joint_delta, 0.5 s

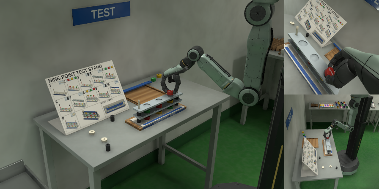R joints 5 -8 134 -2 -89 2, 482 -22 131, -1 0 -100, 99 -14 -1, 28, tips 20 33 148, 30 80 150, 8 80 149, -13 51 67. Torso joints 705. Base. Camera 25 1521 863, 34 -84 -43, -93 -38 0

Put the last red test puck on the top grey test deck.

R500491488500521500485t501513497i499492498m501493498r500500500 B500500500
